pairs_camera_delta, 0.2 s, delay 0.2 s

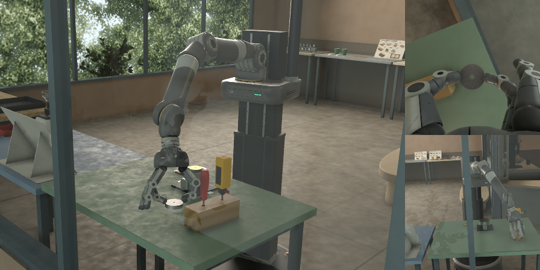R -90 211 1584, 7 98 -17, -95 2 -32, 47, tips 0 -37 160, 30 95 176, 0 33 161, -30 97 176. Camera 1529, 2 -97 -26

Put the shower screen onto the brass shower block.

position x=-32 y=-30 z=+86 rotation rx=+0.3 ry=-0.5 rz=-0.7 grip=-15 thumb thumb_x=+0 thumb_y=+6 thumb_z=-3 index index_x=+0 index_y=+0 index_z=+0 middle middle_x=+0 middle_y=-8 middle_z=-2 ring ring_x=+0 ring_y=-2 ring_z=+1
